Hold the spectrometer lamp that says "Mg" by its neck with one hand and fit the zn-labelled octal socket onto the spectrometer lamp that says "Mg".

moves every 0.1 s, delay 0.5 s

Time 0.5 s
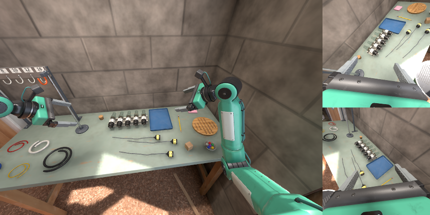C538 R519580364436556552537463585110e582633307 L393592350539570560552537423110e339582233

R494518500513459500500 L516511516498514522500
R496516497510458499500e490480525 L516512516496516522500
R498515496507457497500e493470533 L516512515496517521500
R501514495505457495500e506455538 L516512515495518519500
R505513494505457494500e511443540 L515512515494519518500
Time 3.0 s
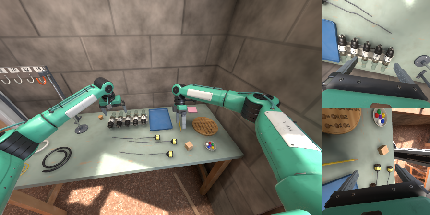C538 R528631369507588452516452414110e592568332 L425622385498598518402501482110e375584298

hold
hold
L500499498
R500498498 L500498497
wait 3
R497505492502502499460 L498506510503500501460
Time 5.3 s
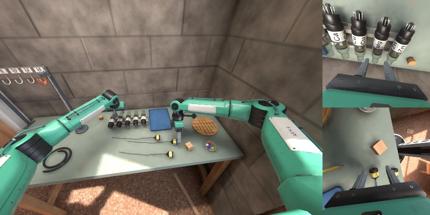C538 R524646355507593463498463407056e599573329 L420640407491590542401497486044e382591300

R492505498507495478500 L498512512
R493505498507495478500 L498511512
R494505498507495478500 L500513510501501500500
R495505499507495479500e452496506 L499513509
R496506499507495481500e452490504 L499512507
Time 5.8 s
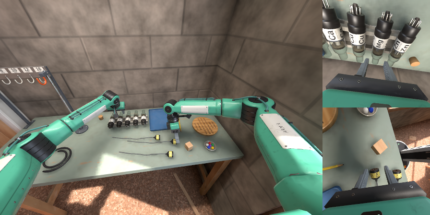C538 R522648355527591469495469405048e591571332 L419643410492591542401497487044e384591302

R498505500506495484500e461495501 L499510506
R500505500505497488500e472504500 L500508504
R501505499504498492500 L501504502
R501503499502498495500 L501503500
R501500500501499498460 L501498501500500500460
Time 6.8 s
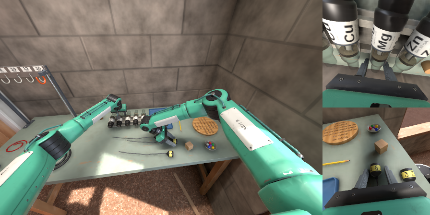C538 R519653355575565492497492400048e555568337 L418653418492590542401497487044e394594306

hold
hold
hold
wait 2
R500493499 L500496499e504496502
R498486499500499500500 L500494498e503494503
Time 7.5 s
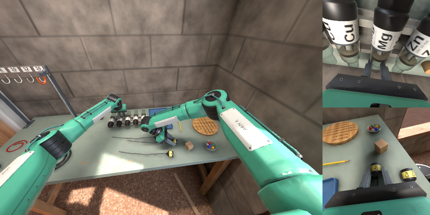C538 R519653355576565493497493400031e554568338 L418654419492591542401497488025e395594306

R492477499500494500500 L501489498
R486472498499488500500e487475499 L501486497e503498503
R480470499498480500500e477466498 L501482498e501494502
R477474500497473499500e476469496 L501480497
R474479501497469498500e477477495 L501478497
R473482502498467497500e479479494 L502477496
R473484502499466496500 L502477495500498500500
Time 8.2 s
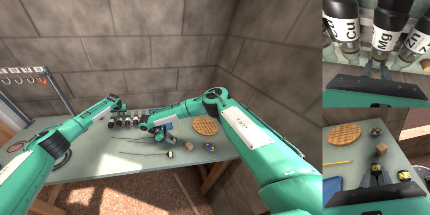C538 R517647355576565497503492400031e554565337 L418652419492590542401497487025e394593306

R473485502499466495500 L503477495500496500500
R473487502499467495500 L503477494501493499500
R472489502499467494500 L503479492501491499500
R471490501499466493500e490488495 L504481491501490498500
R470490501499467493500 L505484490501489498500
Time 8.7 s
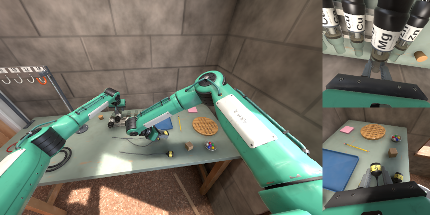C538 R503635356570562535553486417031e543549335 L418641418492590542401497487025e391589306

R469490502499467493500 L505486490501488498500
R468490502500467492500 L505488489501488498500
R466491501500467491500 L504490488502488498500
R466492501500468491500e500490497 L505492487502488498500e498499499
R467493502500470492500e505496501 L505494487502489499500e498499499
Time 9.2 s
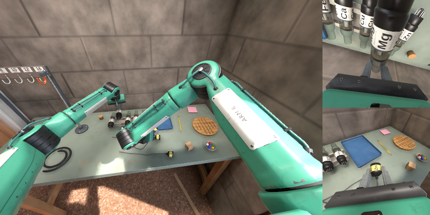C538 R489629357547556568588476459031e535540332 L419631415488590542403499474025e389586306

R470494502501473493500e511504505 L506495487502490499500
R474495504501478494500e508504504 L506497487501493499500
R477496505501482495500 L506497489500495499500
R481496506501488497500 L504498491
R486497506501494498500 L503498493500499500500
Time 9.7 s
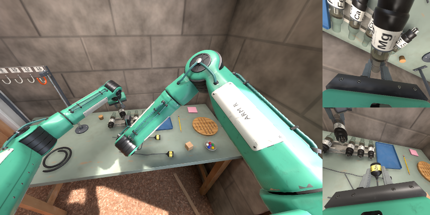C538 R468625359505553585588458521031e531532329 L422625409481589542413505451025e386586305

R492497506 L502498495
R497498503 L502499497
R500499501
hold
hold
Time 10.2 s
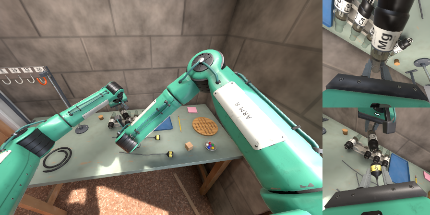C538 R455623361482552583572449547031e533532329 L424625403478588542418507443025e385587303

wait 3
R502499499 L502498499
R503499499
L502498499
hold
hold
R499497502500499500500
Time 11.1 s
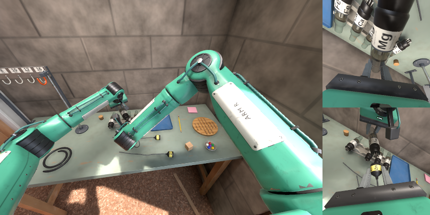C538 R453623363481552583571449548031e532532329 L424625403478588542418507442025e384587303

R498496505
R498495506500499499500
R498495507500498499500
R498495506
R498497504500499499500
R499498502e501505502
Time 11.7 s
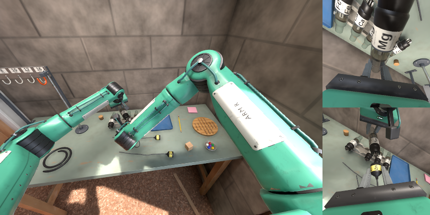C538 R453623363481552583571449548031e532532329 L424625403478588542418507442025e384587303

R500498501e505508504
Re504507503
hold
hold
hold
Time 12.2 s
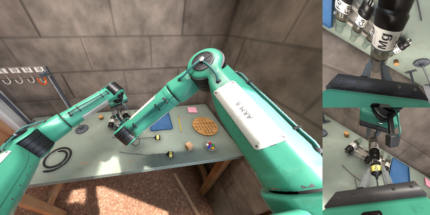C538 R451621367480552583569447550031e532531329 L424625403478588542418506442025e384587303

R500499499501500499500
R500500501502501498500
R499500501
R499499501
R499498502
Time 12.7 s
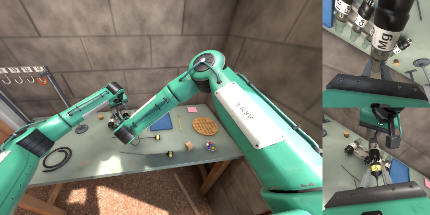C538 R451621367480552583569447550031e534532329 L424624403478588542419506442025e384587303

R499498502
R499499502
R498499502
R499498502
hold
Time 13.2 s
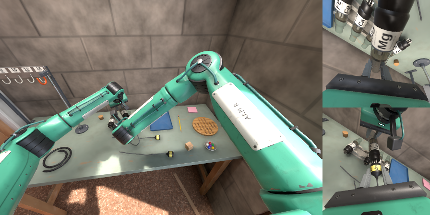C538 R450621368482552584568445548031e532533329 L424625403478588542418506443025e384587303

R500498501
hold
hold
R498498503e502507503
R497498506e504511505
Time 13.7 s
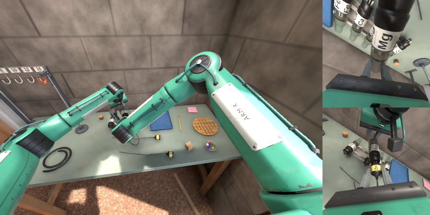C538 R449621369482552584568445549031e531533329 L424624403478588542418506442025e384587303

R496498507e504512505
R496498508e504513505
R495497509e503512504
R495497509e500508502
R496497509e498506501
R496497510e499505501
Re499505501
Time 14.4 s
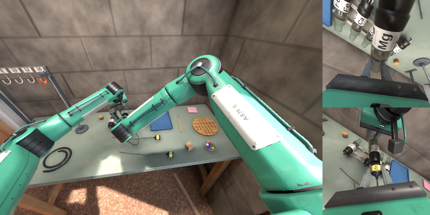C538 R449621370482552584568445549031e532536330 L424625403477588542419506442025e384587303

hold
hold
R501497503
R504497499
R505498497
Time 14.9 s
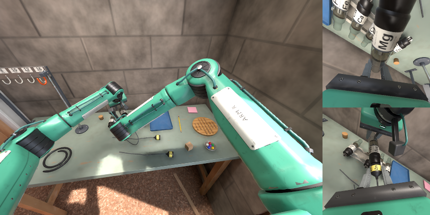C538 R447621372482552583568445549031e533538331 L423625404477588542419506442025e384587303

R505498496
R504499496
hold
R502499497
hold
hold
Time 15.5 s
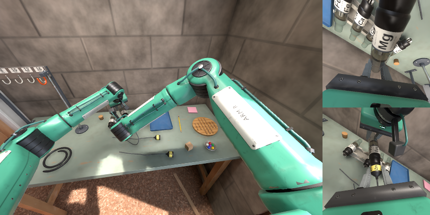C538 R448621371482552583568445549031e534538331 L424625403477588542419506442025e384587303

R501499499501500501531
hold
R501499499
R501498498
R504495491500500500500
R507490482
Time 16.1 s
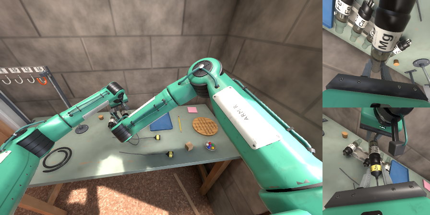C538 R449621370482552584568445549031e534538331 L425625402477588542419506442025e384587303

R512486473
R517482466
R525481460 L500498502499504500500
R530482457e514479496 L499499507498509501500
R528485462 L497502512497514502500
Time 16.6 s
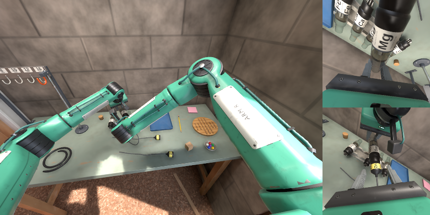C538 R449620368482551584568445548062e534537331 L424625403478588542418507442025e384587303

R522488470 L495507516497520503500
R515492479 L492517522496525503500
R509495486 L490526526496526503500
R505497493 L492534523498518502500
R503498497 L494536516500509502500
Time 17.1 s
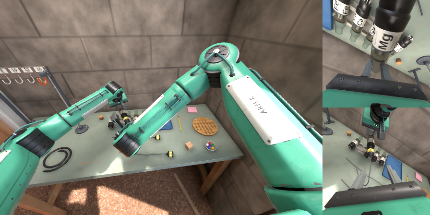C538 R461611349481551584568445549062e540528330 L424625405480589542413505450025e384586303

L497532508500503501500e515510504
L499527504e514508504
L500522501e512508503
L500517500
L501511499
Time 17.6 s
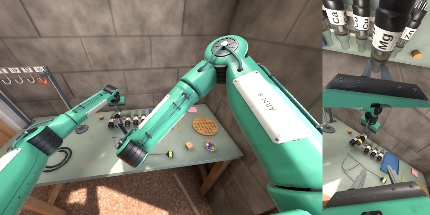C538 R467608340482551584568445548062e542523328 L419639417493591542401498486025e390588306

L501508499
L501504498
L501501498
hold
hold
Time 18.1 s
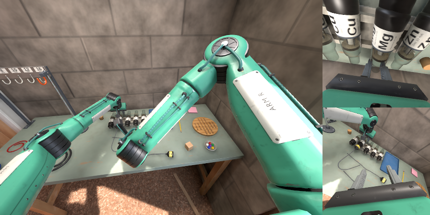C538 R467608340482551584568445548062e542523328 L418651419493591542401498488025e395593307

L501499499500500500519
hold
hold
hold
L501497498
L501493496
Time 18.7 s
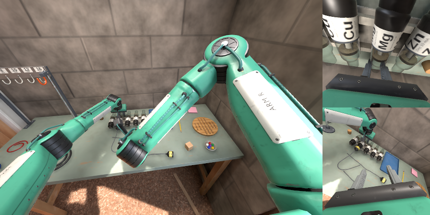C538 R467608340482551584568445548062e542523328 L418654419493591542401498487025e396594307

L502487492
L503478487
L503471482
L503466476502500501500
L503463471506500501500e467491482
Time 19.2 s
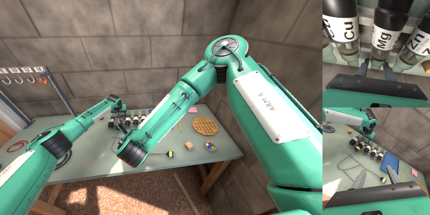C538 R467608340482551584568445548062e542523328 L418654419493591542401498487044e396594307

L503462468514500501500
L503464467521500502500
L503469470520501502500
L503474476515501501500
L503481484509500500500
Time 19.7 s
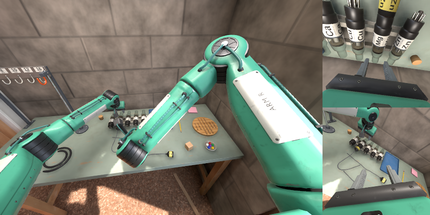C538 R467608340482551584568445548062e542523328 L419640410492589544401497487044e385591302

L503488490
L502494495
hold
hold
hold
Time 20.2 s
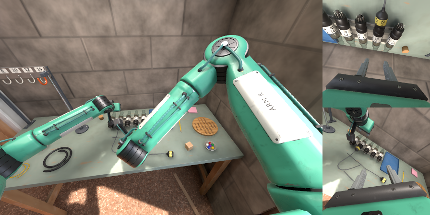C538 R467608341482551584568445548062e542523329 L420625397490573568401499487044e367591288

hold
hold
hold
hold
hold
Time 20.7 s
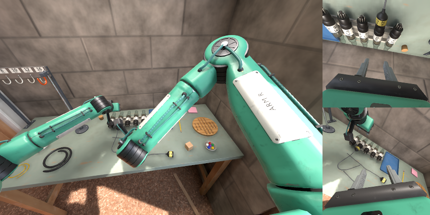C538 R467608341482551584568445548062e542523328 L420622394490571570401499487044e365591286

hold
hold
hold
hold
hold
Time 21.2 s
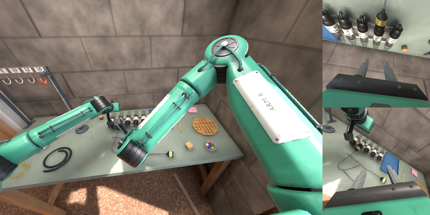C538 R467608341482551584568445548062e542523328 L420622394490571570401499487044e365591286

done
